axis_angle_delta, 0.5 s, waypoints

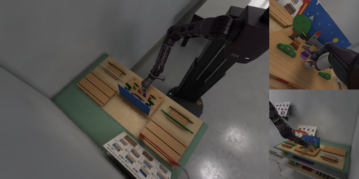R 291 -463 924, 19 -12 -98, 88 -42 22, 0, tips 12 32 104, 21 43 106, 5 45 105, -8 36 47, -18 35 43. Base. Camera 773 -382 1953, -40 -14 -90, -33 94 0

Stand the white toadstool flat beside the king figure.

position: 0.1 -0.1 -0.9; rotation: -0.34 -0.93 -0.12 4.1; gripper: 0.0; thumb: 0.2 1.2 -0.4; index: -0.3 -0.7 -0.3; middle: -0.1 -0.5 -0.3; ring: 0.0 0.0 0.0; little: 0.0 0.0 0.0
base: 0.0 0.0 0.0
